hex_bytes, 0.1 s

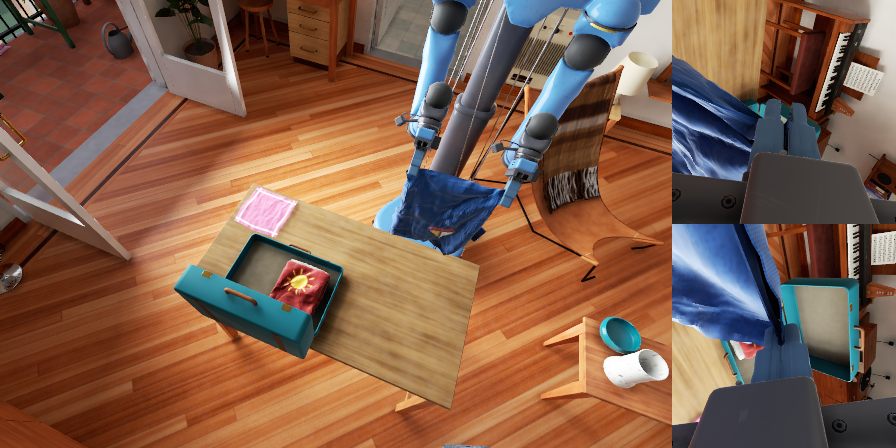R 264 789 679, -26 67 -70, -26 -74 -61, 3. L 514 788 572, -33 66 -67, -27 -75 -61, 8. Base. Camera 1310, 4 85 53, 100 -4 0

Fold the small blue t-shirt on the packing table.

800800800800800800F03800800800800800800EFA80C7FF802
